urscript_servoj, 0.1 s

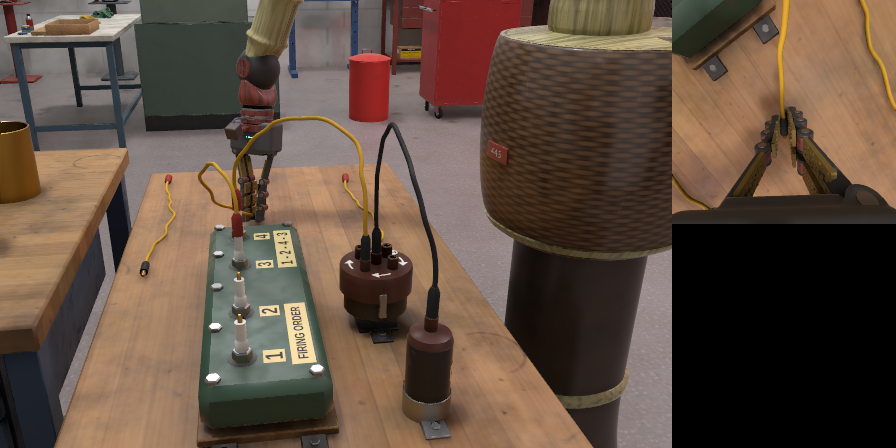R joints 32 53 34 72 27 22 75, 567 -280 31, 11 13 -99, 75 -67 -1, 11. Torso joints 462. Base. Camera 803 908 512, -30 -87 -39, -95 32 0
servoj([0.5599, 0.9274, 0.5881, 1.2552, 0.4685, 0.3843, 1.3032])
rq_move(233)
set_torso([0.462])
set_base([0.000, 0.000, 0.0000])

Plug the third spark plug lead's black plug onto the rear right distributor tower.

servoj([0.5625, 0.8687, 0.5804, 1.2946, 0.4569, 0.4318, 1.2916])
rq_move(255)
set_base([0.000, 0.000, 0.0001])
